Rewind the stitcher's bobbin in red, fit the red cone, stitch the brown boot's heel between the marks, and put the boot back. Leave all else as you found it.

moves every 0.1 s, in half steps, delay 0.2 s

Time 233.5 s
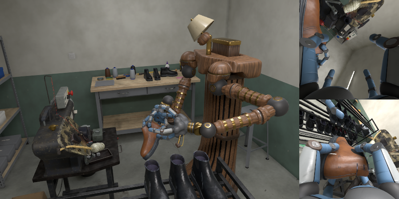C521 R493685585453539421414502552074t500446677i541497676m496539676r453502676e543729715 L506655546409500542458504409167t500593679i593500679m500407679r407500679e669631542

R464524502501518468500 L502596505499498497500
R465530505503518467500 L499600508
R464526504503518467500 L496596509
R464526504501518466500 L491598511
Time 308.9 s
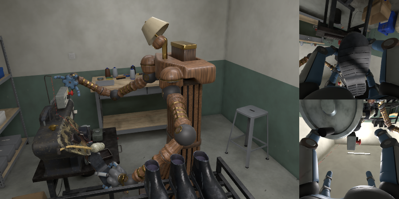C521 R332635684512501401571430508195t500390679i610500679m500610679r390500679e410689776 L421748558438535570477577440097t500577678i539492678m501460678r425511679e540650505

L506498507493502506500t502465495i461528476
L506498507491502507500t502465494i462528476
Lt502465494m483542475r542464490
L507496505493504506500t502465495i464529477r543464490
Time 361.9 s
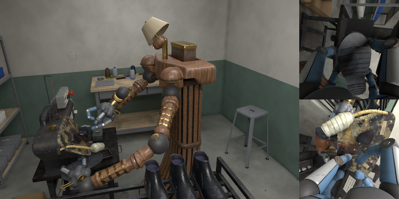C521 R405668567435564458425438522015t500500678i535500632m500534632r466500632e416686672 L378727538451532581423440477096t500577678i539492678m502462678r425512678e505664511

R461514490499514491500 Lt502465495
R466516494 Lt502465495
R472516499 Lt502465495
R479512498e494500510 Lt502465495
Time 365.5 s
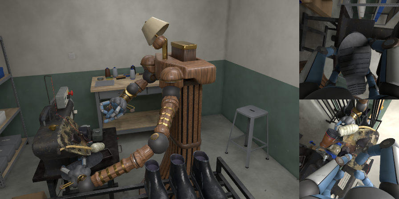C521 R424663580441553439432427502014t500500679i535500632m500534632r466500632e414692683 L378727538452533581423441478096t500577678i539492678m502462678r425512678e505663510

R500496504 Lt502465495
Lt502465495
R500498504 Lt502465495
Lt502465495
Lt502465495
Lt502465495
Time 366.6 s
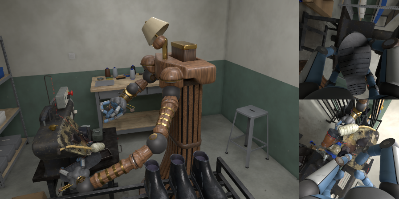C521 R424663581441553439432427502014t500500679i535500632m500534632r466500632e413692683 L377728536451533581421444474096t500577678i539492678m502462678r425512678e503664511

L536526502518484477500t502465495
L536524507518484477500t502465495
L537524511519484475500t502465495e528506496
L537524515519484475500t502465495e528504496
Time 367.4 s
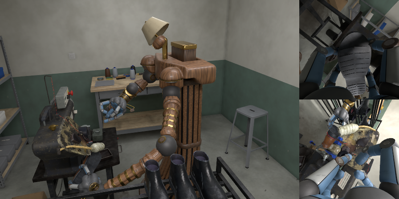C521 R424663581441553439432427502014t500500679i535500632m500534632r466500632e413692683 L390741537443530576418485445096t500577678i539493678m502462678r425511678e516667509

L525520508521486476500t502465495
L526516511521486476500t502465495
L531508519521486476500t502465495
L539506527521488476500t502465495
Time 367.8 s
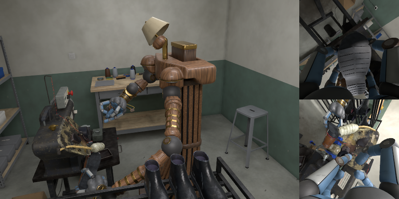C521 R424663581441553439432427502014t500500679i535500632m500534632r466500632e413692683 L396747539440529574424509435096t500577678i539493678m502462678r425511678e522668509

L540504530521488476500t502465495
L541504530521490476500t502465495
L540504530521490476500t502465495
L538504529519488475500t502465495
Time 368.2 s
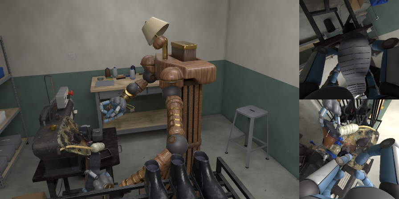C521 R424663581441553439432427502014t500500679i535500632m500534632r466500632e413692683 L404749544438530573435533431096t500577678i539493678m502462678r425512678e530665508

L539504531521488476500t502465495
L531502524517492481500t502465495
L515498511t502465495
L505496504t502465495
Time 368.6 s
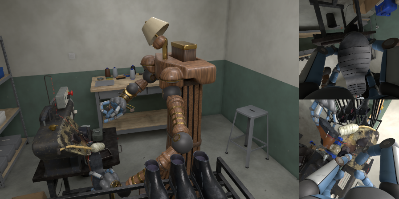C521 R424663581441553439432427502014t500500679i535500632m500534632r466500632e413692683 L412751550437531571450554432096t500577678i539493678m502462678r425512678e536662507

Lt502465495
Lt502465495
Lt502465495
Lt502465495
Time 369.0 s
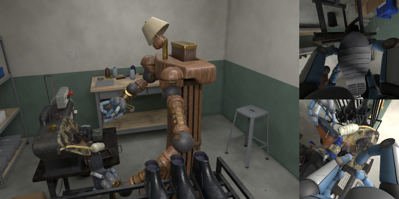C521 R424663580441553439432427502014t500500679i535500632m500534632r466500632e413692683 L413751550437531572451556433096t500577678i539493678m502462678r425512678e537661507

L509494495507498505500t502465495
L522490483515494511500t502465495e525540513
L537488474520490515500t502465495e546550519
L544490473519488517500t502465495
L547494472515486515500t502465495
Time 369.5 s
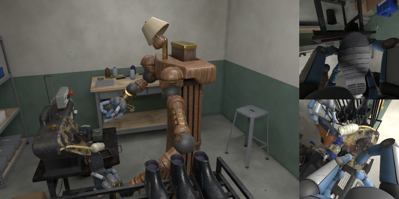C521 R424663581441553439432427502014t500500679i535500632m500534632r466500632e413692683 L415750549435525572451558435096t500577678i539493678m502462678r425512678e540664508

L545496471511490509500t502465495
L544496473507492505500t502465495
L543498475504494506500t502465495
L553498492504496506500t502465495
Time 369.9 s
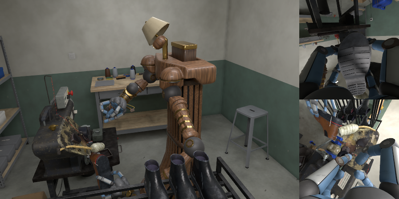C521 R424663580441553439432427502014t500500679i535500632m500534632r466500632e413692683 L424749541427511568451561438096t500577678i539493678m502462678r425512678e553673513

L566498519t502465495
L576496541t502465495e561484515
L579494548t502465495e562482517
L560496538t502465495
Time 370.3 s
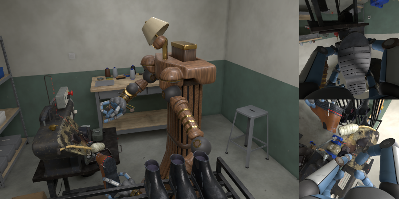C521 R424663580441553439432427502014t500500679i535500632m500534632r466500632e413692683 L435749539425507565451561437096t500577678i539493678m502462678r425512678e564674516

L527496518t502465495
L505498504t502465495
Lt502465495
Lt502465495
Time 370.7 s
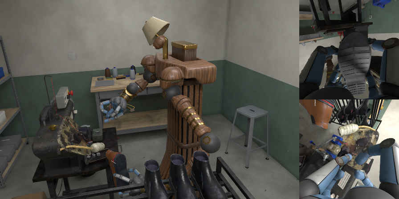C521 R424662581441553439432426502014t500500679i535500632m500534632r466500632e413692683 L448748546424507565451561437096t500577678i539493678m502462678r425512678e574671519

Lt502465495
Lt502465495
Lt502465495 B494500500
L501496503t502465495 B485500500
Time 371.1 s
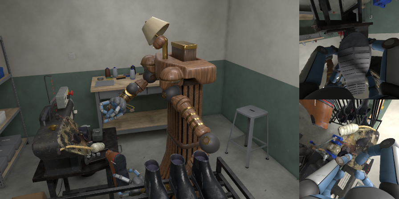C521 R424663580441553439432427502014t500500679i535500632m500534632r466500632e413692683 L448749546425507566451561438096t500577678i539493678m502462678r425512678e574671519

Lt502465495 B474500500
Lt502465495 B463501500
Lt502465495 B454501500
Lt502465495 B447501500
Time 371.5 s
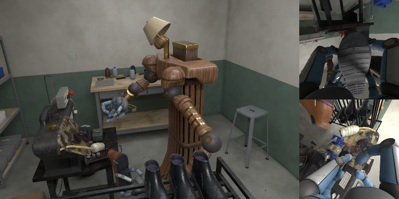C521 R428663582441553439432427502014t500500679i535500632m500534632r466500632e419692685 L453749548425507566451561438096t500577678i539493678m502462678r425512678e580671521

Lt502465495 B441500500
Lt502465495 B436500500
Lt502465495 B434501500
Lt502465495 B434501500
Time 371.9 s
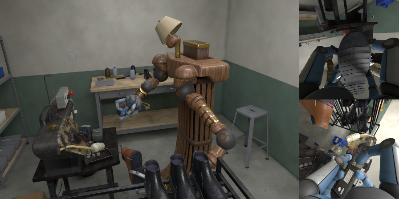C521 R451663588441553439432427502014t500500679i535500632m500534632r466500632e441692691 L475749554425507566451561438096t500577678i539493678m502462678r425512678e602671527

Lt502465495 B435501500
Lt502465495 B437501500
Lt502465495 B442501500
Lt502465495 B448500500
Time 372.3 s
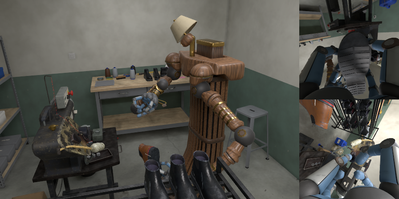C521 R479662597441553439432426502014t500500679i535500632m500534632r466500632e468692700 L503749563425507566451561438096t500577678i539493678m502462678r425512678e629671535

Lt502465495 B456500501
Lt502465495 B465500500
Lt502465495 B475500500
Lt502465495 B486500500
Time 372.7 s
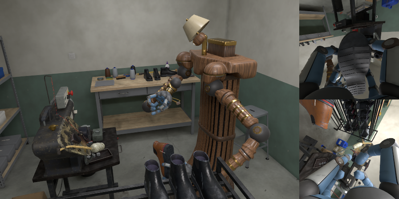C521 R501662603441553439432426502014t500500679i535500632m500534632r466500632e491692706 L525748569425507566451561438096t500577678i539493678m502462678r425512678e651671542

Lt502465495
Lt502465495
Lt502465495
Lt502465495
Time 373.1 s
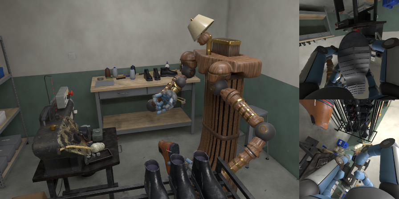C521 R508662606441553439432426502014t500500679i535500632m500534632r466500632e497692709 L532748571425507565451561438096t500577678i539493678m502462678r425512678e658671544

Lt502465495
Lt502465495
Lt502465495
Lt502465495
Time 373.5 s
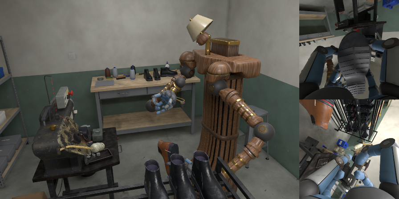C521 R508663605441553439432427502014t500500679i535500632m500534632r466500632e497692708 L532749571425507566451561438096t500577678i539493678m502462678r425512678e658671544

Lt502465495
Lt502465495
Rt500497501i500500502m500501502r499500502 Lt502465495
Rt500475509i508500520m500508520r492500520 Lt502465495
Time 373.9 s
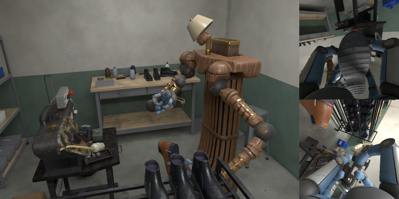C521 R508663605441553439432427502014t500500679i535500632m500534632r466500632e497692708 L532749571425507566451561438096t500577678i539493678m502462678r425512678e658671544

Rt500436512i533500542m500534542r467500542 Lt502465495
Rt500412503i562500543m500563543r438500543 Lt502465495
Rt500418491i561500526m500561526r439500526 Lt502465495
Lt502465495
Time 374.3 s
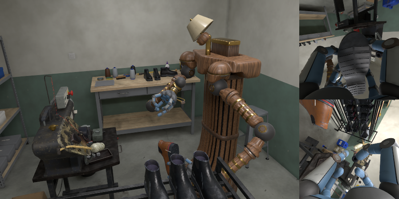C521 R508663605441553439432427502051t500473688i544500654m500543654r457500654e497692708 L532749571425507566451561438096t500577678i539493678m502462678r425512678e658671544

Rt500478492i520500498m500520498r480500498 Lt502465495
Lt502465495
Lt502465495
Lt502465495
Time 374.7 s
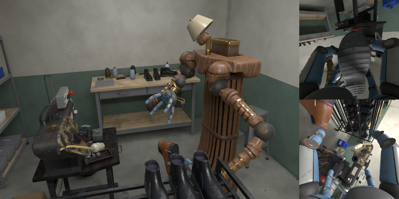C521 R508663605441553439432427502193t500392680i605500680m500604680r396500680e497692708 L532749571425507566451561438096t500577678i539493678m502462678r425512678e658671544

Lt502465495
R498500504497504497500t500509500i496500500m500495500r504500500 L495494502497500501500t502465495
R488506502493512486500t500513500i490500500m500490500r510500500 L478490500493498506500t502465495
R480510500489518476500t500512500i488500500m500488500r512500500 L464486498490496509500t502465495
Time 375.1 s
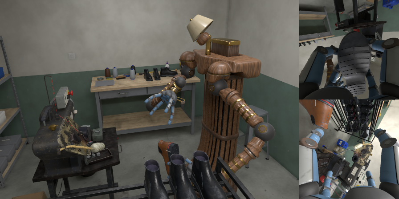C521 R508663605441553439432427502195t500390679i609500679m500609679r391500679e497692708 L532749571425507566451561438096t500577678i539493678m502462678r425512678e658671544

R478512501487520473500t500508500i489500500m500489500r511500500 L460486496490496509500t502465495
R478512501487522473500t500505500i489500500m500489500r511500500 L460484496490496509500t502465495
R478512501487522475500t500504500i489500500m500489500r511500500 L460484496490496509500t502465495
R478512501489522476500t500505500i496500500m500495500r504500500 L460484496488496508500t502465495
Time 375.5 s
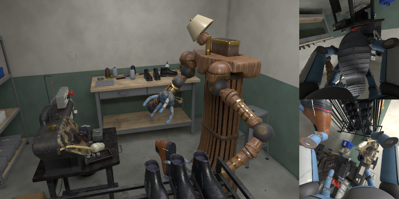C521 R504665605443558442423438515173t500404679i597500679m500597679r404500679e501696707 L525747570423507564450555433096t500577678i539493678m502462678r425512678e656673544

R478510501489522476500t500507500i496500500m500496500r504500500 L460486496488496508500t502465495
R478512501487522475500t500501500i492500500m500492500r508500500e515512495 L460484496490496509500t502465495
R477512503487522475500t500497500i500501500m500499500r500500499e512512498 L460484496490496509500t502465495
R477512503487520473500t500501500i500501500m501500500r500500499 L460484496490496509500t502465495
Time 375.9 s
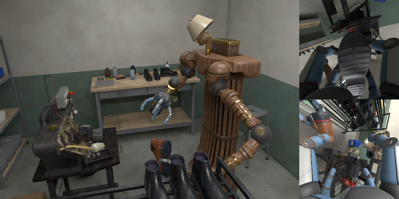C521 R499668605445564446416457533157t500411679i588500679m500588679r412500679e506700705 L516744569421508561448546428096t500577678i539493678m502462678r425512678e653675543

R478512501487520473500t500509500i490500500m500491500r509500500 L461486499490496509500t502465495
R478510501487522475500t500502500i500500499m500501500r500500501 L460486496490494509500t502465495
R478510501489522476500t500501500r498500501 L460484496490494509500t502465495
R480512502489520476500i506500500r494500500 L460484496490496509500t502465495
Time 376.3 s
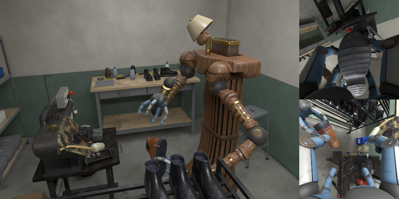C521 R493671605450569448416478550150t500413679i584500679m500583679r416500679e509703705 L506742568419507559447537423096t500577678i539493678m502462678r425512678e649678543

R478512501487520475500 L462484497491496507500t502465495
R478510501487522475500 L460484496488496508500t502465495
R478510501487522475500 L461484499488496508500t502465495
R477512503487520475500 L460484498490496509500t502465495
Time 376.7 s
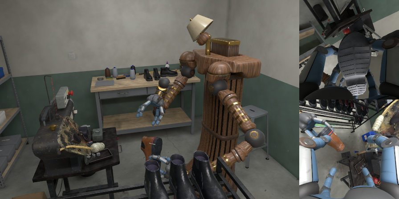C521 R488675605456574448424500565151t500414679i586500679m500585679r414500679e512706703 L497739566417507556448527419096t500577678i539493678m502462678r425512678e645681543

R477512503487520473500 L460486496490496509500t502465495e470512498
R478512501487522473500 L461486495490494509500t502465495
R478512501487522475500 L462484497491496507500t502465495
R478512501489522476500 L462484497490496509500t502465495
